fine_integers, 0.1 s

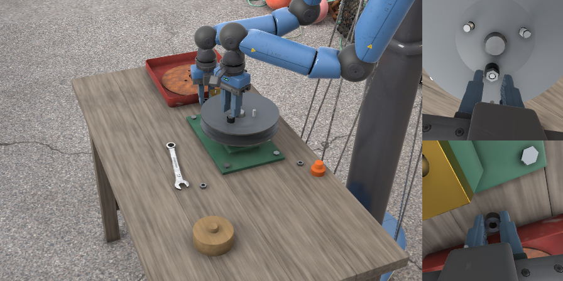R 397 -276 34, 0 0 -100, 98 -19 0, 22. L 425 -17 155, 0 0 -100, -41 91 0, 27. Base. Camera 980 1178 994, -31 -75 -58, -93 38 1
39723,-27617,3443,-24265,-19953,-3,2221,42528,-1657,15530,6661,-30695,-9,2744,0,0,0

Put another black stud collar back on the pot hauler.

39706,-27224,7614,-24248,-19943,23,0,43855,-550,16502,10093,-29742,-10,3044,-2,-5,0
